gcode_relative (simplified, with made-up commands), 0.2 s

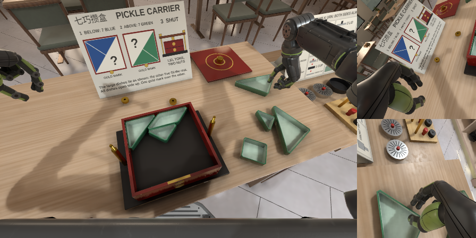R 597 -401 49, 17 30 -94, -46 -82 -34, 18, tips 15 30 125, 24 63 126, 7 63 125, -10 40 66, -21 39 60. L 370 368 224, 0 0 -100, -93 37 0, 19, tips 15 -30 124, 24 -64 125, 7 -64 126, -10 -40 66, -22 -39 60. Base. Head 0 55. Camera 94 1 501, 57 0 -82, 0 -100 0

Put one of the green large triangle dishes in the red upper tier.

T1 G91 G1 X1.7 Y-0.2 Z-16.8 A0.0 B0.0 C0.0 S17.9
T2 G91 G1 X0.0 Y0.0 Z0.0 A0.0 B0.0 C0.0 S18.5
